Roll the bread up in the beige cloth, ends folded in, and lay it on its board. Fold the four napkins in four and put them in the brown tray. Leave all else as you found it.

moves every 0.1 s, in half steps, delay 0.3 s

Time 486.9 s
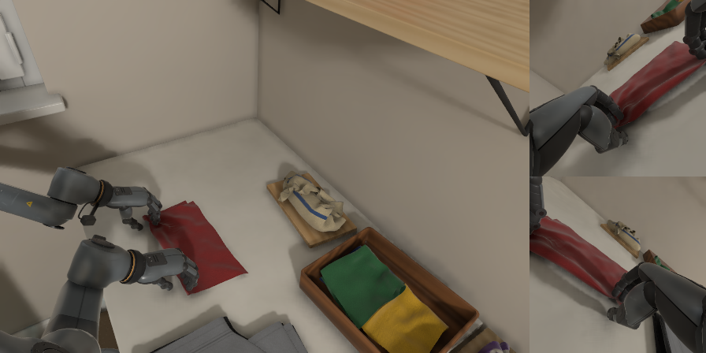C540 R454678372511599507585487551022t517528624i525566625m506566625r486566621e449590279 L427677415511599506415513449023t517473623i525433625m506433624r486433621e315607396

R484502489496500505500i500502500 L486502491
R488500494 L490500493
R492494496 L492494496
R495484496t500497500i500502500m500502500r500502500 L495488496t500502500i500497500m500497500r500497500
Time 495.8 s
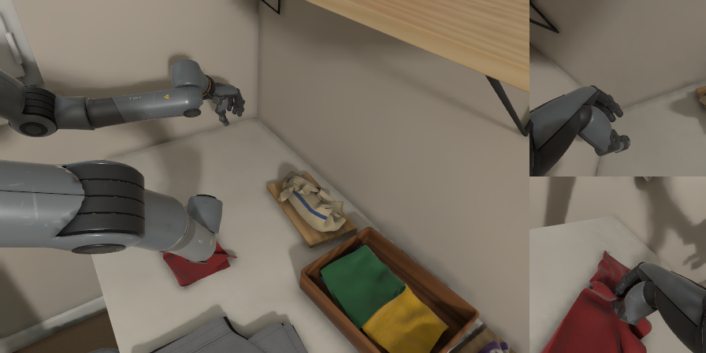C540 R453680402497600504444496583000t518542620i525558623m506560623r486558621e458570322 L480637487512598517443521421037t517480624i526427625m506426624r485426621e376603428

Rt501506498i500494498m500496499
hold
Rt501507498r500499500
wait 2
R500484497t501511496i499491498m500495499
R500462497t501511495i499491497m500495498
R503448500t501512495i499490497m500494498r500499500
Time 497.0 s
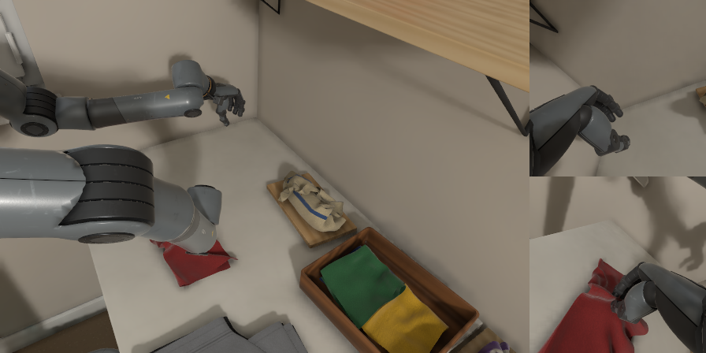C540 R454672401498600503444496583000t518542621i524557624m506558624r487554621e461564320 L480638487512598517443521421037t517480624i526427625m506426624r485426621e376604428

R500448500i499489496
R502448499
R502448496501504502500
R505450494501512502500
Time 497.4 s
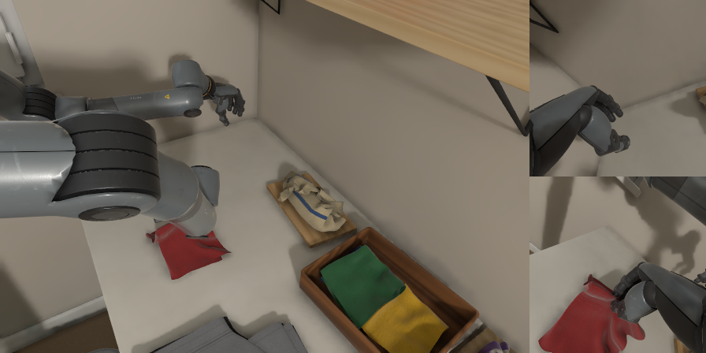C540 R453658401498600503445496583000t518542621i524557624m506558624r487553621e466550318 L480638487512598517443521421037t517480624i526427625m506426624r485426621e376603428

R510454490501520502500
R514456489503524500500
R516458488503526500500
R518462484501526502500
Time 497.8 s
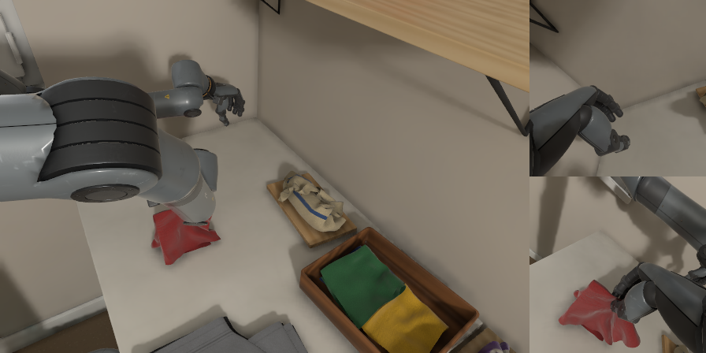C540 R454649400498600504450495586000t518542621i524557624m506558624r487553621e467543315 L480638487512598517443521421037t517480624i526427625m506426624r485426621e376603428

R521470481501526502500
R526476478501526502500
R529482475501524502500
R532488473502524499500
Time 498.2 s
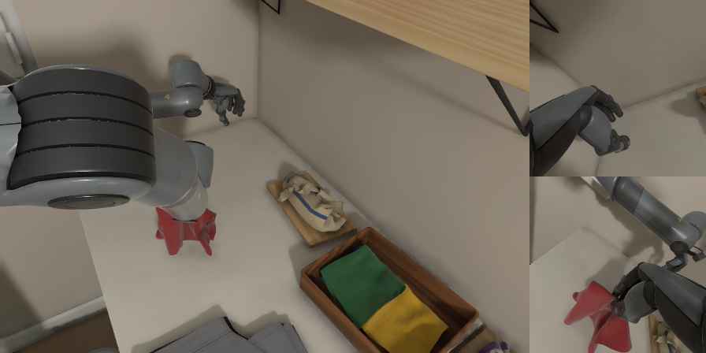C540 R458640397498600506468494594000t518542621i524557624m506558624r487553621e469537306 L480637487512598517443521421037t517480624i526427625m506426624r485426621e376603428

R534492472502526499500
R535492470500526500500
R537490472500524500500
R535490473500524500500
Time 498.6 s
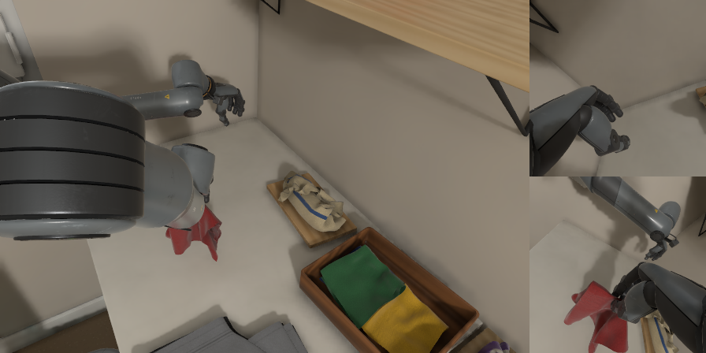C540 R465636392499600507486493599000t517542621i524557624m506558624r487553621e470535296 L480638487512598517443521421037t517480624i526427625m506426624r485426621e376603428

R534492472500526500500
R535492470500526500500
R535490470502524499500m500494497
R535490470502524499500
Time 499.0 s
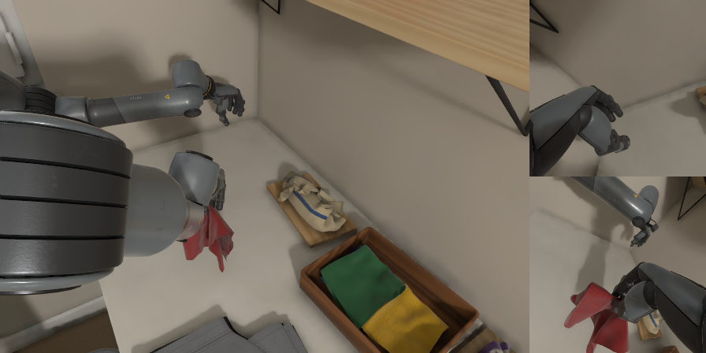C540 R474634385501600508508492599000t517542621i524557624m506558624r487553621e470535286 L480638487512598517443521421037t517480624i526427625m506426624r485426621e376603428

R536494468500524500500
R536494468500520500500m500494498
R539494468502518499500
R540496467502518499500
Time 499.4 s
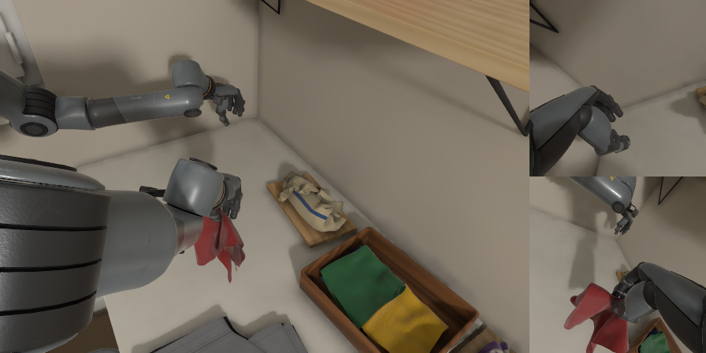C540 R481632380502600508524492597000t517542621i524557624m506558624r487553621e469536280 L480637487512598517443521421037t517480624i526427625m506426624r485426621e376603428

R539498465500516500500
R540498464500516500500
R540496464500516500500r500499500
R539496465500518500500
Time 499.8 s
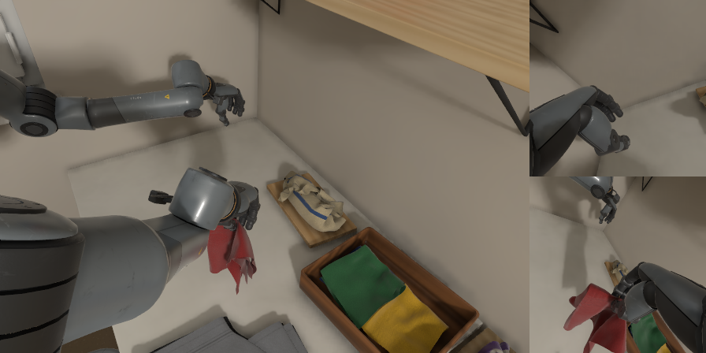C540 R489631372504600508538491592000t517542621i524557624m506558625r487553621e467536273 L480638487512598517443521421037t517480624i526427625m506426624r485426621e376603428

R539496465502518499500
R538496464502516499500
R538496464500516500500
R539496465500516500500e494494489
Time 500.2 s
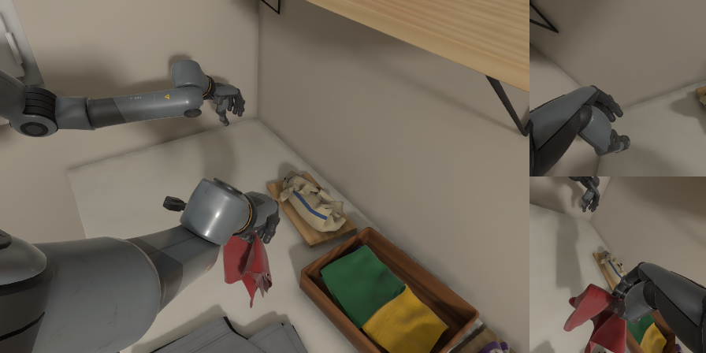C540 R498631365505600508549491587000t517542621i524557624m506558625r487552621e465536268 L480638487512598517443521421037t517480624i526427625m506426624r485426621e376603428

R540498464499516498500e494494489
R540496467500518497500e496494491
R539496465502518499500e496496491
R540498464500514500500e494500489
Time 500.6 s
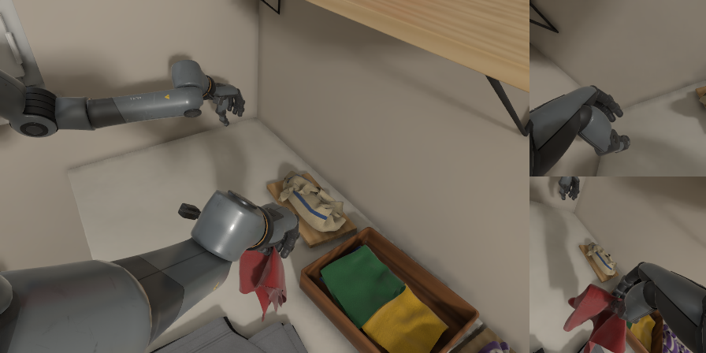C540 R507630357506600508559490580000t517542621i524557624m506558625r487552621e463536264 L480638487512598517443521421037t517480624i526427625m506426624r485426621e376604428

R539500465500512500500
R540500467500510500500
R542500466502508499500
R540500467502506499500
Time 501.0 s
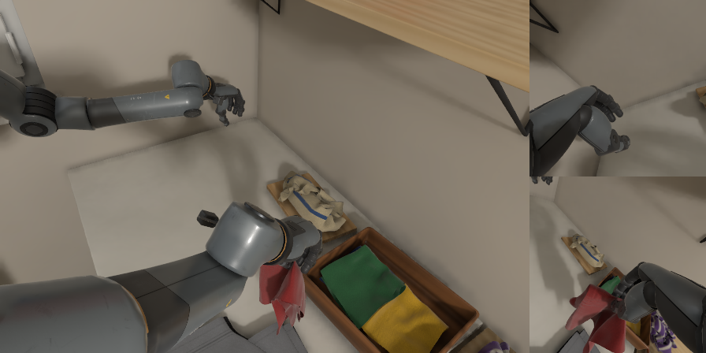C540 R516630349507599507568490572000t517542621i524557624m506558625r487552621e462535261 L480638487512598517443521421037t517480624i526427625m506426624r485426621e376603428

R540500467500508500500
R541500468500508500500
R541502468499508498500
R540502467499508498500
